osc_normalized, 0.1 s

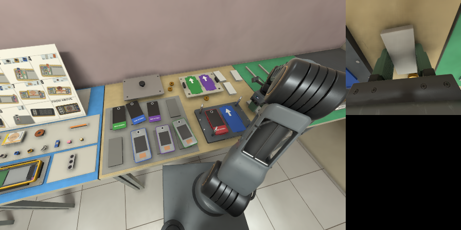R 417 -299 14, 0 0 -100, 29 -96 0, 42. Base. Head -4 54. Camera 13 161 548, 58 -4 -81, -7 -100 0

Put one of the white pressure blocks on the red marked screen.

[0.000, 0.000, 0.089, 0.000, 0.000, 0.000, 0.25, 0.000, 0.000, 0.000, 0.000, 0.000]
